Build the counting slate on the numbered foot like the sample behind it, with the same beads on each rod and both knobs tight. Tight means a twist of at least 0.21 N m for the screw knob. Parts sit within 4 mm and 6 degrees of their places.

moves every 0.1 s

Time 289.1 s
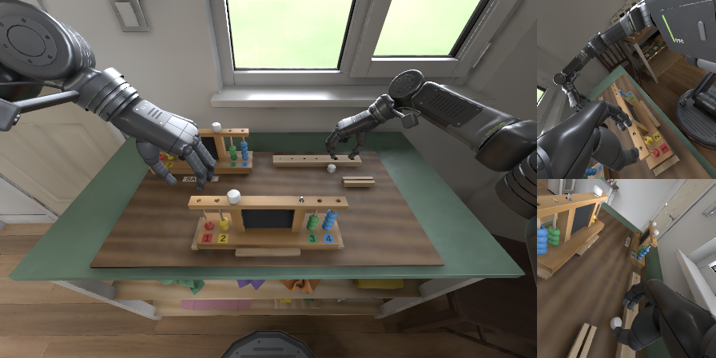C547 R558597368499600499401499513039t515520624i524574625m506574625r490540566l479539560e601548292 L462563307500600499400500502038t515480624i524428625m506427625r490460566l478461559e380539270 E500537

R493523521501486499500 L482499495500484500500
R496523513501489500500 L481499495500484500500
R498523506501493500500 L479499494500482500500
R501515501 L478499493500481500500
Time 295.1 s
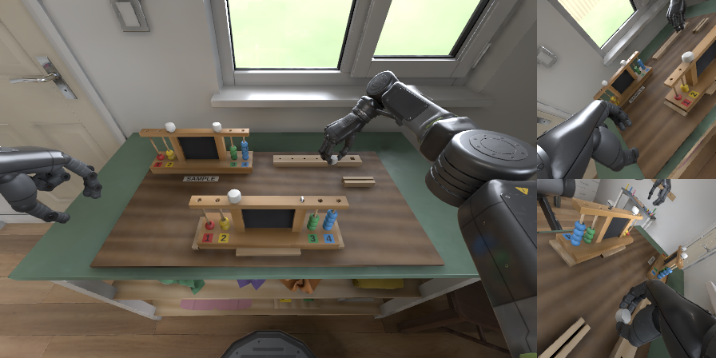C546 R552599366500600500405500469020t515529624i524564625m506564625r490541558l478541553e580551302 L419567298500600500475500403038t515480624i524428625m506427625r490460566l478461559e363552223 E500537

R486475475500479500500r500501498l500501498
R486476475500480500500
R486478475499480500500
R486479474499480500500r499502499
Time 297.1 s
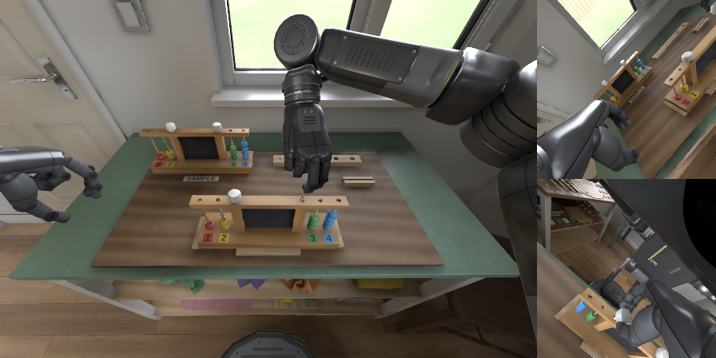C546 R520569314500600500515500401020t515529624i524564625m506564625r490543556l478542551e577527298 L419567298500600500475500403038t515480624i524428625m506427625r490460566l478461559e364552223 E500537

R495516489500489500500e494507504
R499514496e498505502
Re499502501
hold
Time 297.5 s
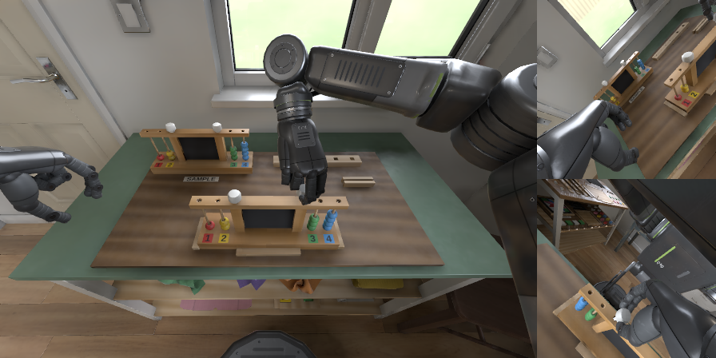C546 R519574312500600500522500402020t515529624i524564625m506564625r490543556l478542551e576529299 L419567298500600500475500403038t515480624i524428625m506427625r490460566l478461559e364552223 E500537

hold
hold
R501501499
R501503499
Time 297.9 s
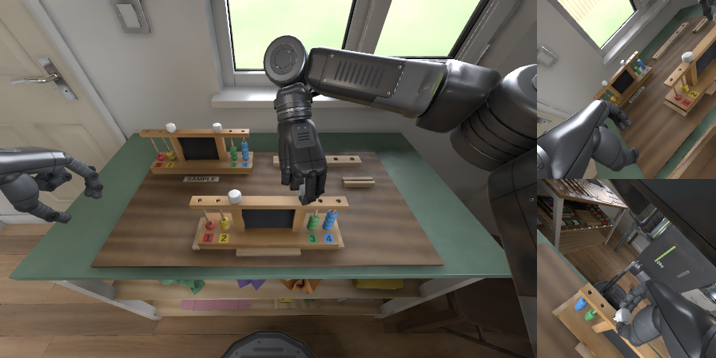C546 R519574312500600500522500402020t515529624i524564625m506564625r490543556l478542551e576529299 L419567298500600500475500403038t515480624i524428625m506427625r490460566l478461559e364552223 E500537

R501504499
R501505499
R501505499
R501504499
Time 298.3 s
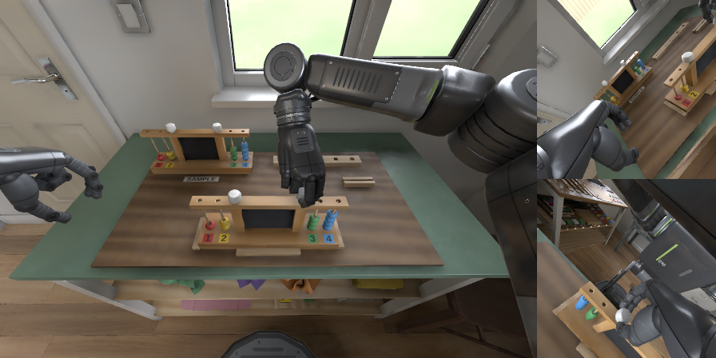C546 R519577312500600500522500402020t515529624i524564625m506564625r490543556l478542551e576531300 L419567298500600500475500403038t515480624i524428625m506427625r490460566l478461559e364552223 E500537

R501503499
R501503498t502513496
R501502498
hold
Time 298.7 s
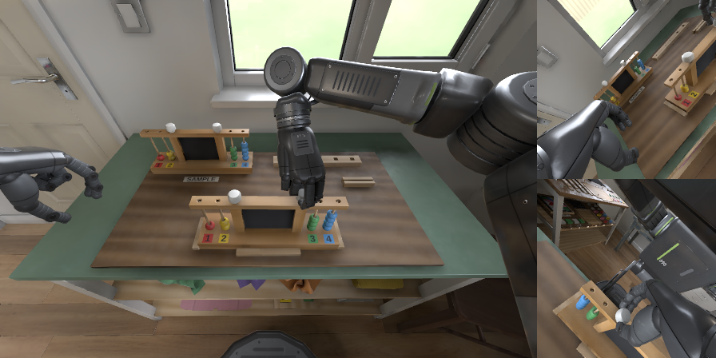C546 R519578312500600500522500402020t515528624i524563625m506564625r490543556l478542551e576531300 L419567298500600500475500403038t515480624i524428625m506427625r490460566l478461559e364552223 E500537

R501499499
hold
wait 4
R501499499500523501500t502515496i498493498
R501499499500545501500t502516496i498492498m500494498e531501491
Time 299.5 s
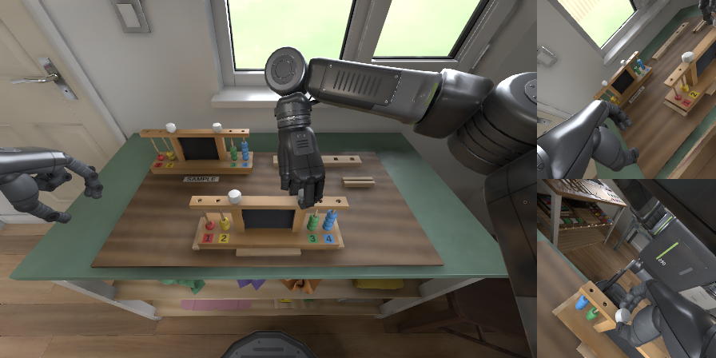C546 R519578312500600500513500401020t516529624i524564625m506564625r490543556l478542551e578532300 L419567298500600500475500403038t515480624i524428625m506427625r490460566l478461559e364552223 E500537

R502499499500559501500e544498484
R501499498500560500500
R501499498500560501500e547493475
R501499499500559501500
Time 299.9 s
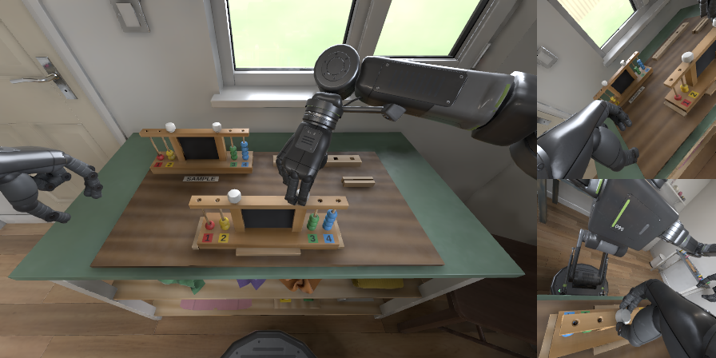C546 R519577312500600500437500422020t515529624i523563625m506564625r490543556l478542551e595530292 L419567298500600500475500403038t515480624i524428625m506427625r490460566l478461559e363552223 E500537

R501499499501559501500e541486467
R501499499500559500500
R501499499500557501500e527476465
R501499499500554501500
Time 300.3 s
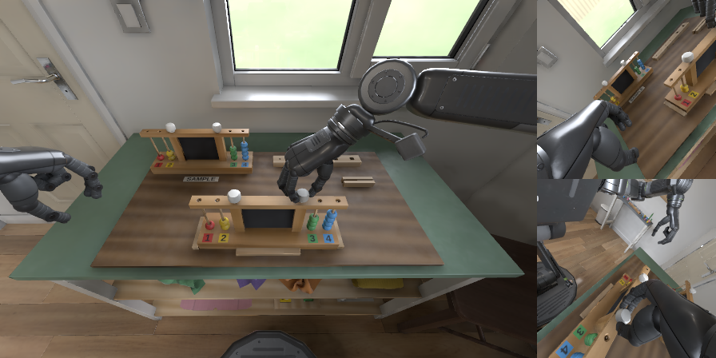C546 R519578312500600500400500490020t515529624i524564625m506564625r490543556l478542551e609524279 L419567298500600500475500403038t515480624i524428625m506427625r490460566l478461559e363552223 E500537

R501499498501549501500e504460469
R501499498501544500500
R500499499500541500500
R500499499500539500500e468445475
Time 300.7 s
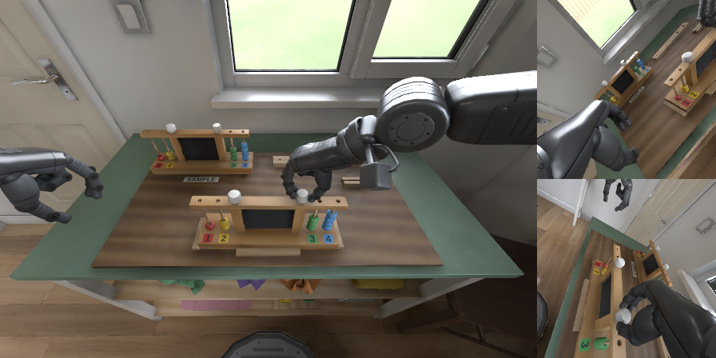C546 R519578312500600500414500550020t515529624i524564625m506564625r490543556l478542551e608507268 L419567298500600500475500403038t515480624i524428625m506427625r490460566l478461559e363552223 E500537

R501499499500537500500e463450478
R501499499500535499500e469466487
R501499499500538499500e477485501
R501500499500544499500e480497514
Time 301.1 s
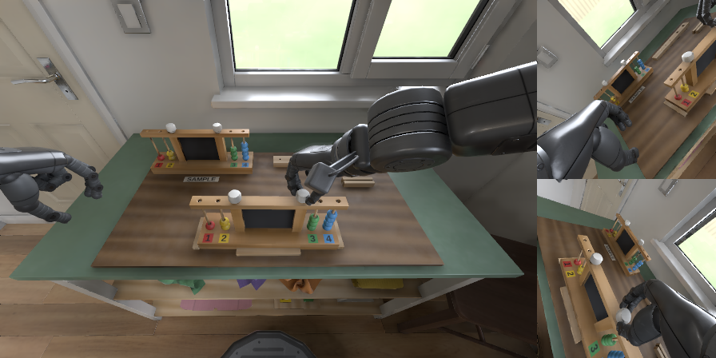C546 R519578312500600500448500586020t514529624i524564625m506565625r490543556l478542551e597494263 L419567298500600500475500403038t515480624i524428625m506427625r490460566l478461559e364552224 E500537

R501500500501550499500t504515495m499492497e476504526
R501499500500555499500e468509535
R500499500500558499500e456504533
R500499500500560499500
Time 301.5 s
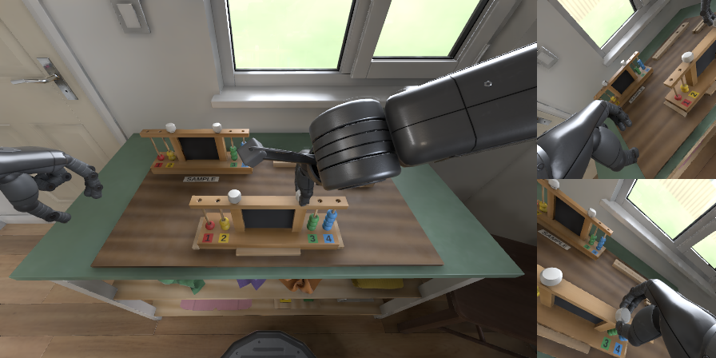C546 R519578312500600500518500598020t516529624i524564625m505564625r490543556l478542551e585495274 L419567298500600500475500403038t515480624i524428625m506427625r490460566l478461559e363552223 E500537

R500499499500560499500
R501499499500560500500e451503518
R501499499500560500500
R501499499500560500500
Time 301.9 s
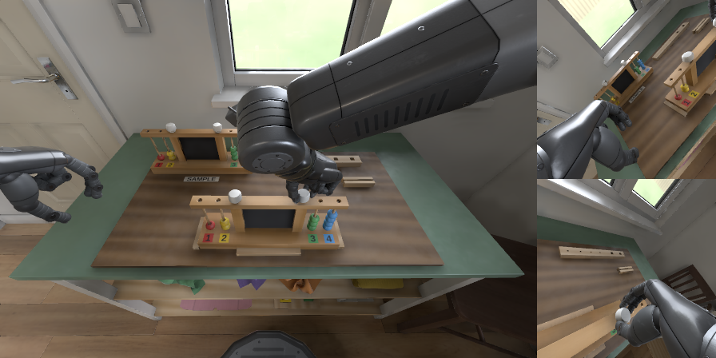C546 R519578312500600500584500554020t517529624i523564625m505564625r490543556l478542551e566495281 L419567298500600500475500403038t515480624i524428625m506427625r490460566l478461559e364552224 E500537

R501499499500555500500t501515496i499491497m500494498
R501499499500536500500
hold
R501499499500503500500
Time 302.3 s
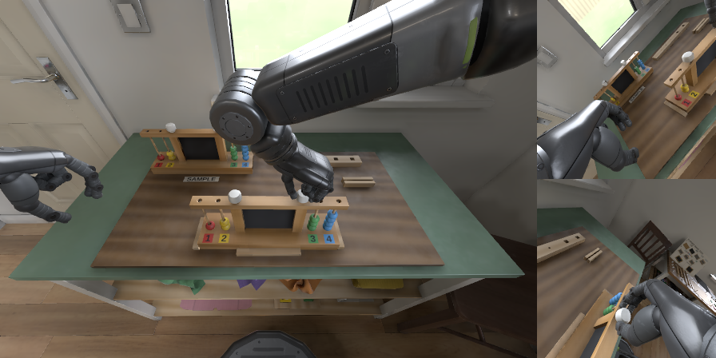C546 R519578312500600500600500505020t516529624i524564625m505564625r490543556l478542551e559498283 L419567298500600500475500403038t515480624i524428625m506427625r490460566l478461559e364552223 E500537

hold
hold
R501499499500499500500t500508498i499496499m500497499
R501499499500498500500t500499500i500499500m500499500
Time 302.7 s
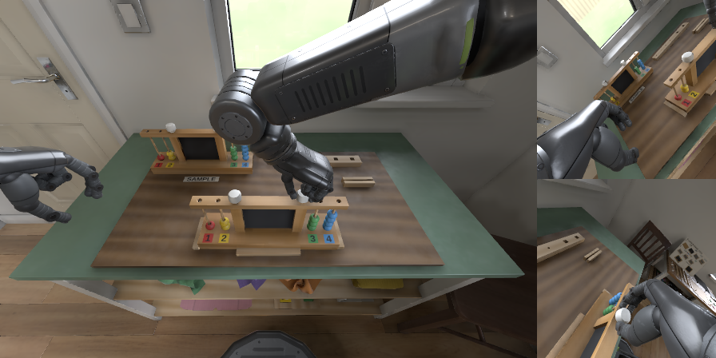C546 R519578312501600500600499505020t516529624i524564625m505564625r490543556l478542551e558498284 L419567298500600500475500403038t515480624i524428625m506427625r490460566l478461559e364552224 E500537

Ri500501500m500501500
R501499499500498500500t500498500i500502500m500502500
R501499499500498500500t500498500i500502500m500503500
R501499499500494500500t500497500i500503500m500503500
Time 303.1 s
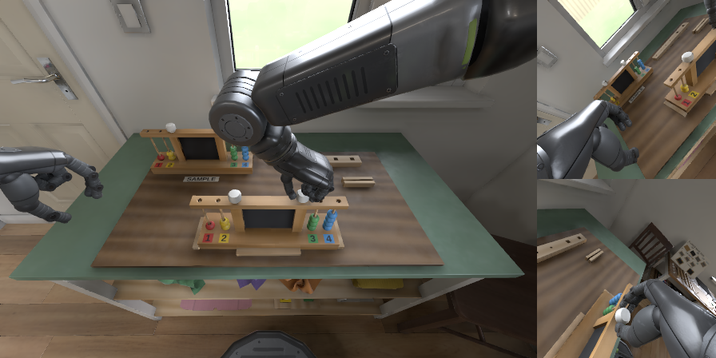C546 R519578312501600499600499508025t516526624i524566625m505566625r490543556l478542551e558498284 L419567298500600500475500403038t515480624i524428625m506427625r490460566l478461559e364552224 E500537

R501499499500477501500t500495500i500505500m500505500r500498504l500499503
R501499499500457501500m500505500r500499504e521493492
R502499499500446501500t499497500m501504500r500498507l501498506
R502499499500443500500t499499500r500500504l501499504
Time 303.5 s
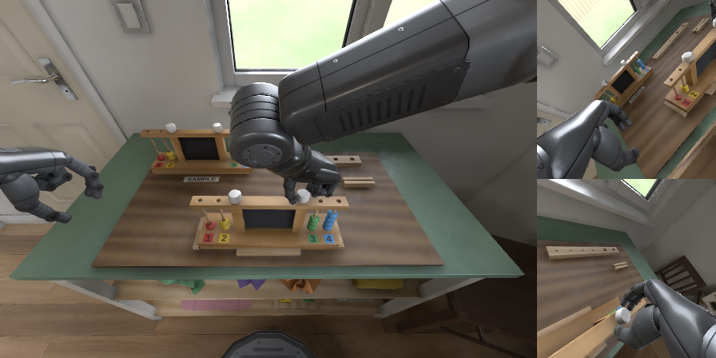C546 R519578312500600499579500561035t515522624i524571625m506572625r490541561l478540555e566496282 L419567298500600500475500403038t515480624i524428625m506427625r490460566l478461559e364552224 E500537

R501499499501443500500r500500504l500500503e546503491
R500499499501443500500r500500502l500500502
R501499499500443500500r500500502
R501499499500443500500e560524489
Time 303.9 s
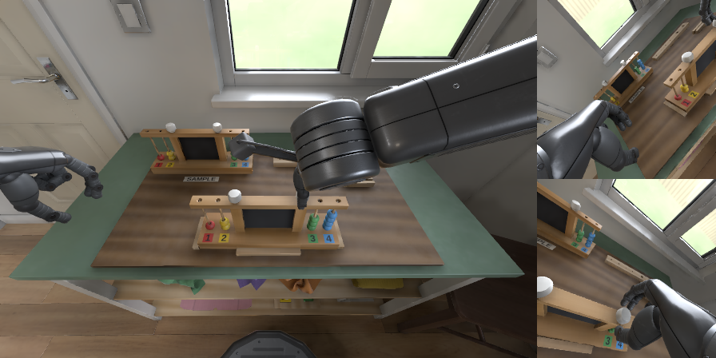C546 R519578312501600500513500599035t515521624i524571625m506572625r490541564l478540558e586500278 L419567298500600500475500403038t515480624i524428625m506427625r490460566l478461559e364552224 E500537

R502499500500444500500r500500501l501500501
R502500499500445500500r500499501e552532487
R501499500500449501500
R501499500500453501500r500499501l500499501
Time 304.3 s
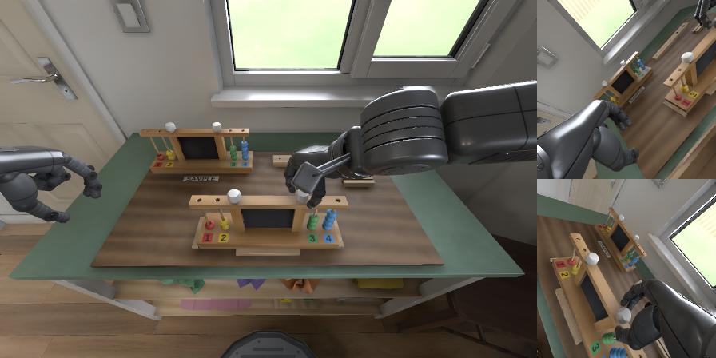C546 R518577312501600500444500583035t515521624i524571625m506572625r490541565l479540559e606511274 L419566298500600500475500403038t515480624i524428625m506427625r490460566l478461559e363552223 E500537

R501499501500456501500
R501500501500457500500e518537506
R501500501500457500500e512548515
R501500500500454500500e504557522
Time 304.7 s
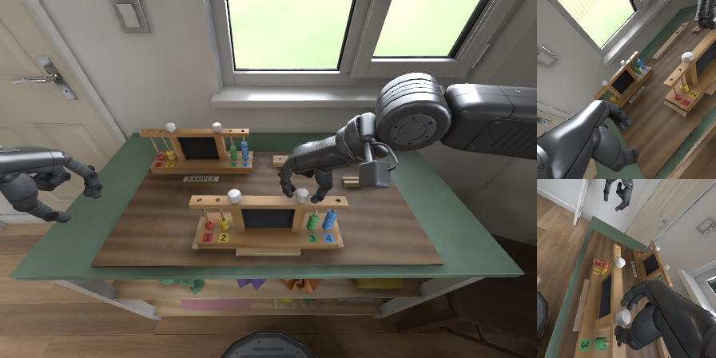C546 R518577312500600500407500538035t515521624i524571625m506572625r490540566l478539560e614527276 L419567298500600500475500403038t515480624i524428625m506427625r490460566l478461559e363552224 E500537

R502500500500450500500e494551525
R502500500500446500500
R501500500500443500500
R500499499500443501500e465514530
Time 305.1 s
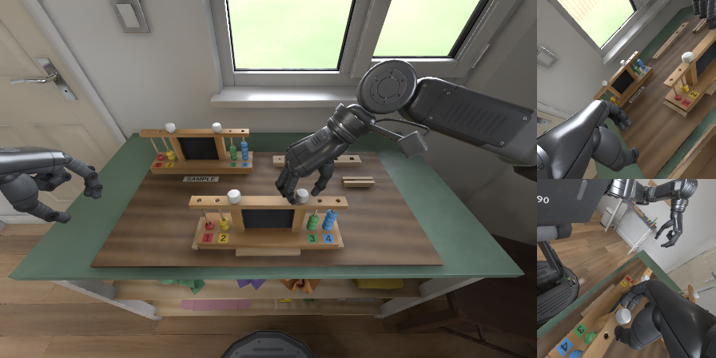C546 R519578312500600500406500466035t515521624i524571625m506572625r490540566l478539560e609542286 L419567298500600500475500403038t515480624i524428625m506427625r490460566l478461559e363552223 E500537

R500499499500442501500
R500499499500454500500
R500499499500475500500e480500512
hold
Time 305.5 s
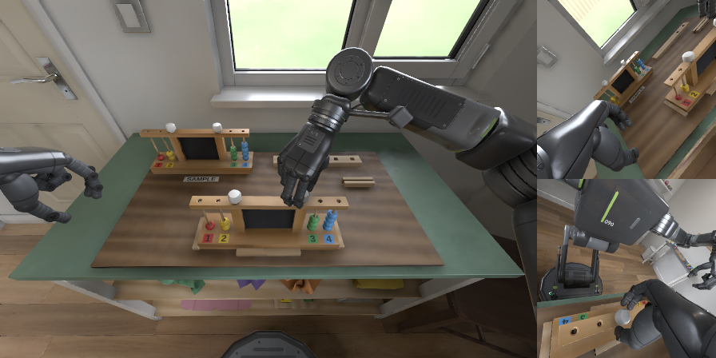C546 R519577312499600499435499424035t515521624i524571625m506572625r490540566l478539560e596545295 L419567298500600500475500403038t515480624i524428625m506427625r490460566l478461559e364552223 E500537

R502499499501499500500
hold
hold
hold
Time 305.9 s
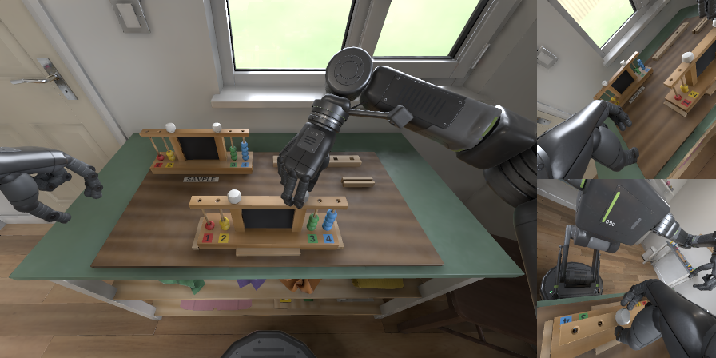C546 R519578312499600500435499424035t515521624i524571625m506572625r490540566l478539560e596545295 L419567298500600500475500403038t515480624i524428625m506427625r490460566l478461559e363552223 E500537

hold
R501499499500501500500t500505500i500495500m500495500
R501499499500502499500
Ri500495500m500495500
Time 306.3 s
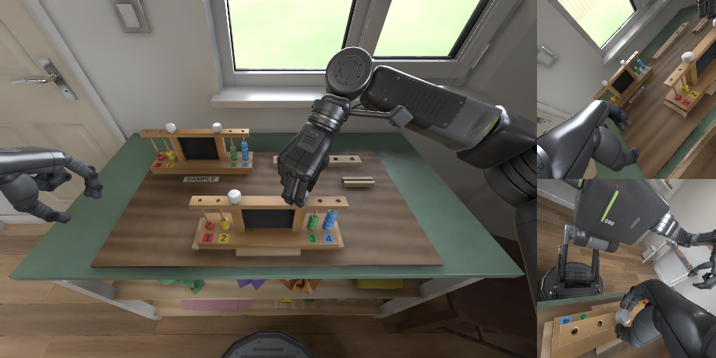C546 R519578312500600500434500425027t515526624i524567625m506568625r490540566l478539560e596545295 L419567298500600500475500403038t515480624i524428625m506427625r490460566l478461559e363552223 E500537

R501499499500502500500t500504500i500495500m500495500
R501499499500502500500t500504500i500495500m500495500
R502499499500506500500t500499500i499494500m500495500
R502500499501523500500t500503499i499498499m500499499
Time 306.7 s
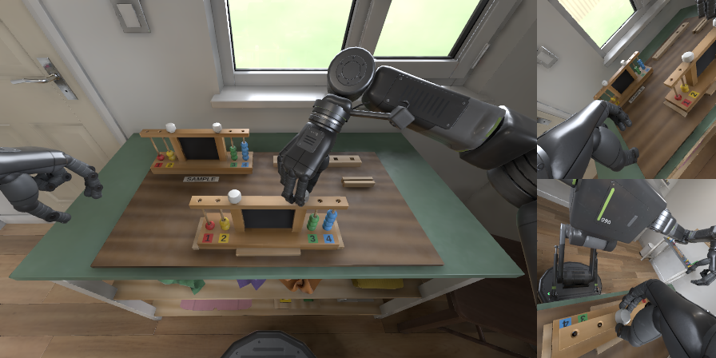C546 R519577312500600500429500429023t515526625i524564626m507564626r490540566l478539560e597544294 L419567298500600500475500403038t515480624i524428625m506427625r490460566l478461559e364552223 E500537

R502500499501543500500t501510497i499496498m500496498r500500498l501501498e533495478
R502499499500555500500t502517495i499493497m499494497r500500497
R502498499500558501500t502517496i499492498m499492497l501501497e535483469
R501498499500556501500r500500497l501500497
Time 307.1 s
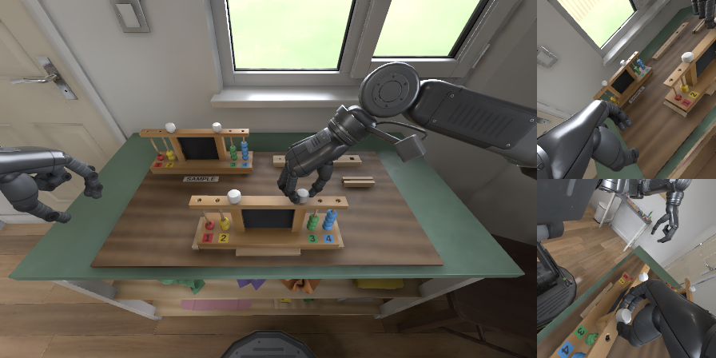C546 R519578312501600500400501493020t514529624i524564625m506565625r490540563l479540557e609541285 L419567298500600500475500403038t515480624i524428625m506427625r490460566l478461559e363552223 E500537

R501498499501553501500i498491498r500500497l501500498e520473474
R501499499501550501500t503514496l500500498
R501499499500547501500i498491497r500500497l500500498
R501499499500546501500e494473494
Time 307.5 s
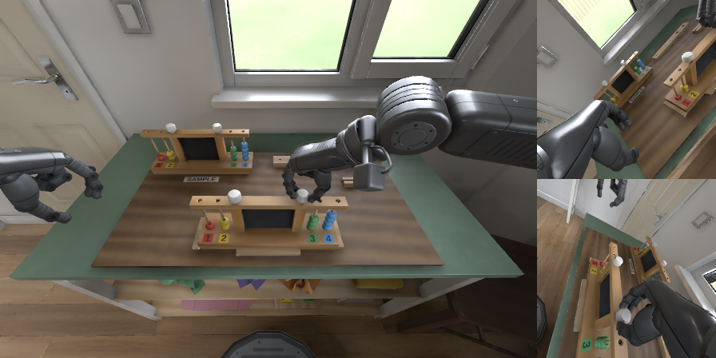C546 R519578312500600500413500550020t515529624i524564626m506564625r490540560l479540555e615532277 L419567298500600500475500403038t515480624i524428625m506427625r490460566l478461559e363552224 E500537

R501499499500547500500r500501497l500501498
R501499499500548500500
R500499499500552500500
R501499500500555500500t502514496i498490497r500501498l500501498e456468518
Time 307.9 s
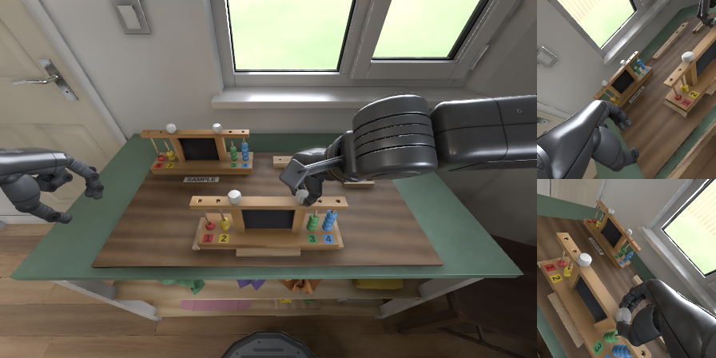C546 R519578312500600500470500595020t515530624i524564625m506564625r490541558l478541553e607521280 L419567298500600500475500403038t515480624i524428625m506427625r490460566l478461559e363552223 E500537

R501499500500557500500
R501498500500558500500e442470517
R501499499500558500500r500502499e440471512
R501499499500559500500
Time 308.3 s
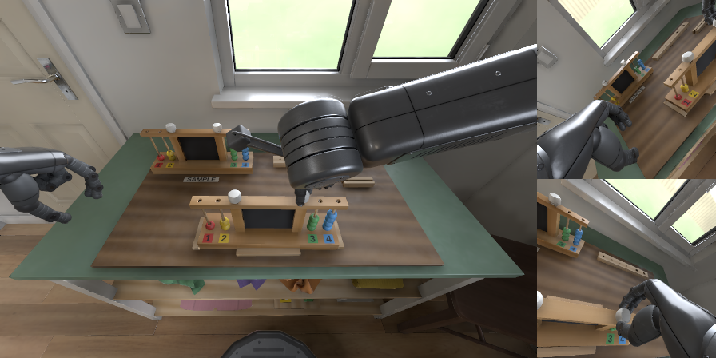C546 R519578312500600500546501589020t515529624i524564625m506564625r490542556l478541551e586509286 L419567298500600500475500403038t515480624i524428625m506427625r490460566l478461559e364552223 E500537

R501499499500558499500e445481506
R501499499500558500500e450483501
R501498499500557500500
R502499499500556500500e463491498
